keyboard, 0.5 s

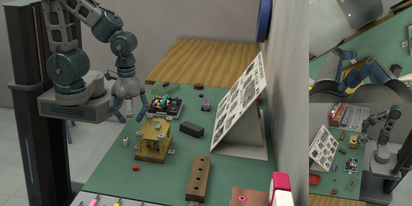R -73 535 1091, 7 100 1, 100 -7 7, 32, tips 0 -25 157, -23 0 98, 0 26 158, -21 0 124. Base. Camera 617, 1 40 92, 100 -2 0

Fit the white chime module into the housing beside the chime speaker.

> a11 f27 s32 e7
